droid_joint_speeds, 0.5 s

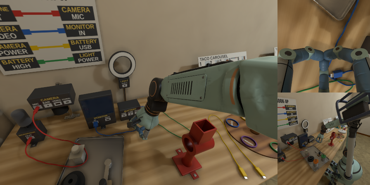R joints -2 -8 116 18 48 0, 422 71 46, 19 24 -95, 97 -18 15, 0, tips 0 -8 132, 7 4 133, -6 4 133. Torso joints 25. Base. Camera 106 182 487, 78 -26 -56, -32 -95 0

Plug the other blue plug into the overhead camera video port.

[0.01, -0.01, -0.02, 0.00, 0.02, -0.02, 1.00, 0.000, 0.000, 0.000, 0.000, 0.000, 0.000, -0.003, 0.003, 0.000, 0.000, 0.000, 0.000, 0.000]
